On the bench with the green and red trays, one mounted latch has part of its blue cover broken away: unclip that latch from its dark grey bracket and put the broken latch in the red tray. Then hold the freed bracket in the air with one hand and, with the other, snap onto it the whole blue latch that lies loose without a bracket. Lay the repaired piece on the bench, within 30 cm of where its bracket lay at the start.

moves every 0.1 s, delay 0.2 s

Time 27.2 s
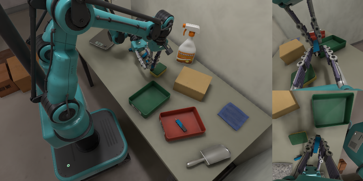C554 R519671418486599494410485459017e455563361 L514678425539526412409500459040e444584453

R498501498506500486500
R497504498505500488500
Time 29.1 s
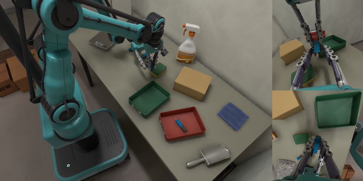C554 R518672417500600500409500458017e448560357 L514678426539526412409500459050e444584453

hold
R498502500 L497497504
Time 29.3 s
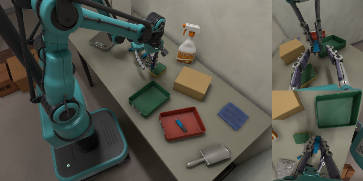C554 R518671417500600500409500458017e448560357 L514678425539526412409500459058e444584453

R496510500 L494494513
R493522501 L489492528
R489536502499500500500 L485490545
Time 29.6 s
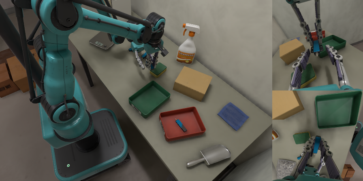C554 R518672417500600500409500458017e448560357 L514678426539526412409500459058e444584453

R487547503498500499500 L483490558
R486555503497500499500 L483491566
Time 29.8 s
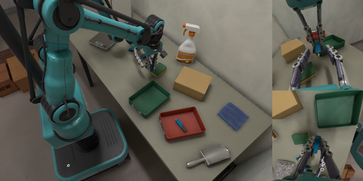C554 R517675417500600500409500458017e449560358 L512677430539526412409500459058e443583455

R488555502497500499500 L486493562
R490549501498500499500 L489496551
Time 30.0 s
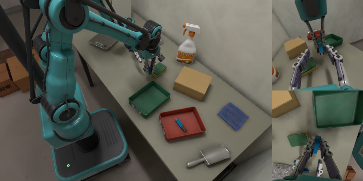C554 R515683418501600499409500458017e452562360 L510676439539526412409500459058e440583458

R493539500 L493497536
R494529500
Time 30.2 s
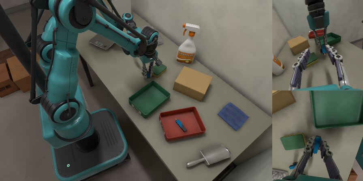C554 R513692418501600497409500458017e455564365 L507675449540526412409500459058e438584462

R496519499
hold
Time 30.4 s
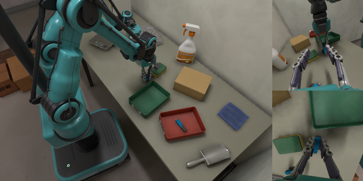C554 R512698419502600497409500458017e458567369 L506675455539526412409500459058e436585465

R499503499
hold
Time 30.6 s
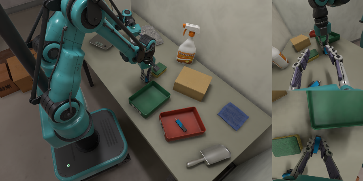C554 R512702419502600497409500458017e460569371 L506675456539526412409500459058e436585466

R500500499499500500500
hold
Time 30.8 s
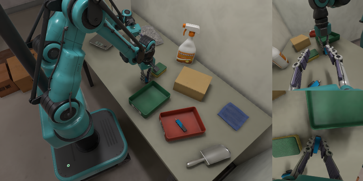C554 R512702419501600497409500458017e461569371 L506675456539526412409500459058e436585466

hold
hold
R500500499499500499521
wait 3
